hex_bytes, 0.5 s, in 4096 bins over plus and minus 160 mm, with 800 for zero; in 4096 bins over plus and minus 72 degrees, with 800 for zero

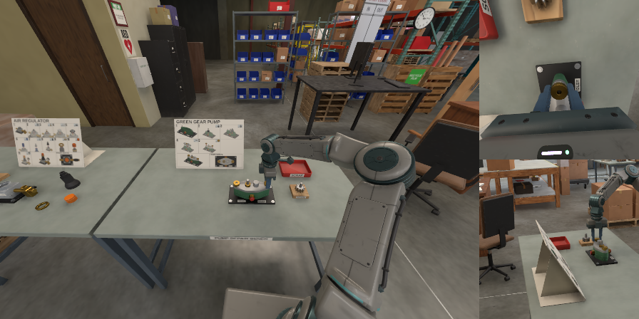R 135 559 553, 3 100 1, -2 1 -100, 30. Camera 647, 0 60 80, 100 0 0

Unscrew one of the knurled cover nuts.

8037F77FF80F7FD2CBCF7
